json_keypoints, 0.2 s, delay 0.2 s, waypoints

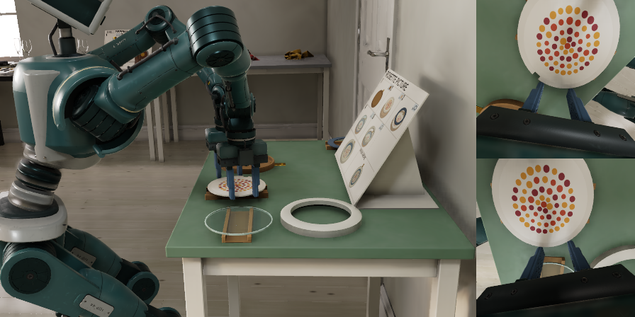R 353 -246 35, -1 -4 -100, 98 -21 0, 46. L 385 -93 35, 1 5 -100, -98 19 0, 45. Base. Camera -126 -1269 468, 40 87 -29, 90 -43 -4
{"right": {"points": [354.7, -241.2, 154.7, 321.2, -239.2, 34.9, 385.7, -253.0, 34.8]}, "left": {"points": [384.4, -98.3, 154.8, 353.0, -86.4, 35.0, 417.3, -99.1, 34.8]}, "base": [0.0, 0.0, 0.000]}

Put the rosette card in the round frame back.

{"right": {"points": [355.5, -237.1, 162.8, 322.6, -231.9, 42.9, 387.5, -244.0, 42.8]}, "left": {"points": [382.5, -103.6, 162.9, 350.4, -96.3, 42.9, 414.9, -109.0, 42.9]}, "base": [0.5, -0.5, 0.001]}
